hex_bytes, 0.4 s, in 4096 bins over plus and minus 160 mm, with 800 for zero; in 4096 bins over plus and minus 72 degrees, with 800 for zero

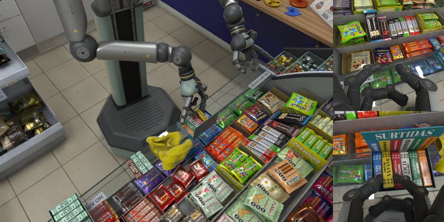R 146 806 604, 34 82 -45, -77 -3 -64, 15, tips 0 -18 145, 23 104 128, 0 15 147, -23 -22 97. L 357 724 767, 30 61 -73, -92 0 -39, 27, tips 0 23 145, 23 -104 128, 0 -21 147, -23 22 98. Base. Camera 845, 2 80 60, 100 -2 0

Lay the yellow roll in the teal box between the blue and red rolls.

800800800800800800BFE800706822800800800800935844800800800800800800800800800C93800800800800800800800800800800800800800800800
